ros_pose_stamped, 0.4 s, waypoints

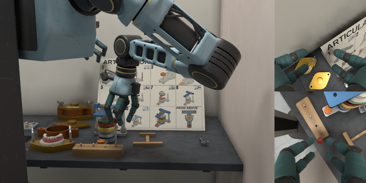R 289 -31 123, -2 17 -98, 99 11 0, 25, tips 19 -21 130, 19 20 130, -19 20 130, -19 -20 130. L 512 320 270, 60 12 -79, 5 -99 -11, 49, tips 18 33 116, 19 -33 116, -19 -32 116, -19 32 116. Base. Camera -428 -743 398, 73 65 -19, 66 -75 -1
right_pose: {position: {x: 0.2894, y: -0.0312, z: 0.1232}, orientation: {x: -0.665, y: -0.742, z: -0.058, w: 0.067}}
right_gripper: {position: 0.0246}
right_thumb: {thumb_x: 0.0188, thumb_y: -0.0206, thumb_z: 0.1305}
right_index: {index_x: 0.0186, index_y: 0.0201, index_z: 0.1302}
right_middle: {middle_x: -0.0186, middle_y: 0.0202, middle_z: 0.1300}
right_ring: {ring_x: -0.0186, ring_y: -0.0204, ring_z: 0.1302}
left_pose: {position: {x: 0.5119, y: 0.3196, z: 0.2698}, orientation: {x: -0.946, y: -0.008, z: -0.319, w: 0.060}}
left_gripper: {position: 0.0492}
left_thumb: {thumb_x: 0.0185, thumb_y: 0.0326, thumb_z: 0.1160}
left_index: {index_x: 0.0186, index_y: -0.0327, index_z: 0.1161}
left_middle: {middle_x: -0.0186, middle_y: -0.0323, middle_z: 0.1161}
left_ring: {ring_x: -0.0186, ring_y: 0.0325, ring_z: 0.1160}
base: {forward: 0.0000, left: 0.0000, turn_left: 0.000}

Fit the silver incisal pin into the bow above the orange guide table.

right_pose: {position: {x: 0.2893, y: -0.0324, z: 0.1142}, orientation: {x: -0.665, y: -0.741, z: -0.058, w: 0.066}}
right_gripper: {position: 0.0270}
right_thumb: {thumb_x: 0.0188, thumb_y: -0.0215, thumb_z: 0.1312}
right_index: {index_x: 0.0186, index_y: 0.0217, index_z: 0.1309}
right_middle: {middle_x: -0.0186, middle_y: 0.0217, middle_z: 0.1307}
right_ring: {ring_x: -0.0186, ring_y: -0.0220, ring_z: 0.1308}
left_pose: {position: {x: 0.5120, y: 0.3195, z: 0.2699}, orientation: {x: -0.946, y: -0.008, z: -0.319, w: 0.060}}
left_gripper: {position: 0.0493}
left_thumb: {thumb_x: 0.0185, thumb_y: 0.0320, thumb_z: 0.1163}
left_index: {index_x: 0.0186, index_y: -0.0330, index_z: 0.1162}
left_middle: {middle_x: -0.0186, middle_y: -0.0319, middle_z: 0.1164}
left_ring: {ring_x: -0.0186, ring_y: 0.0325, ring_z: 0.1166}
base: {forward: -0.0002, left: 0.0000, turn_left: 0.000}
